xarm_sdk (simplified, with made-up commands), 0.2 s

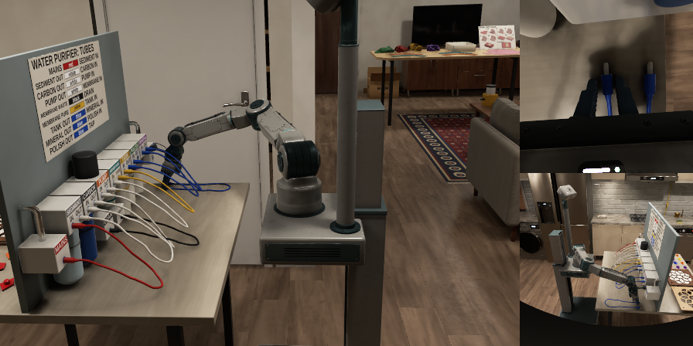R 616 -398 15, 34 0 -94, 0 -100 0, 23. Base. Camera 22 1564 768, 10 -94 -33, -100 -9 -4
arm.set_servo_cartesian([615.8, -398.2, 14.7, 180.0, -20.1, 0.3])
arm.set_gripper_position(180)
base.move(0.0, 0.0, 0.0)

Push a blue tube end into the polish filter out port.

arm.set_servo_cartesian([616.1, -398.2, 13.9, 179.5, -19.9, 0.4])
arm.set_gripper_position(2)
base.move(-0.1, 0.0, 0.0)
